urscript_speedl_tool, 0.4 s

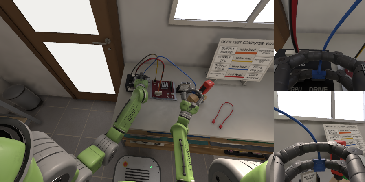R 339 522 379, 47 -26 84, 87 1 -49, 0, tips 19 -9 129, 18 0 130, -18 17 130, -18 -18 130. L 38 620 564, 8 41 91, 100 0 -9, 0, tips 18 7 130, 18 -3 130, -18 -18 129, -18 16 128. Base. Camera 1588, 0 81 58, 100 0 0

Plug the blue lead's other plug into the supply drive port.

speedl(in_tool([-0.001, -0.001, 0.001, 0.00, 0.00, 0.00]), a=5) # right
rq_move(255) # right
set_thumb([0.000, 0.000, 0.000]) # right
set_index([0.000, 0.000, 0.000]) # right
set_middle([0.000, 0.000, 0.000]) # right
set_ring([0.000, 0.000, 0.000]) # right
speedl(in_tool([0.002, 0.002, -0.003, 0.00, 0.00, 0.00]), a=5) # left
rq_move(186) # left
set_thumb([-0.001, 0.071, 0.024]) # left
set_index([0.000, -0.098, 0.038]) # left
set_middle([0.000, -0.074, 0.033]) # left
set_ring([0.000, 0.076, 0.034]) # left
set_base([0.000, 0.000, 0.000])
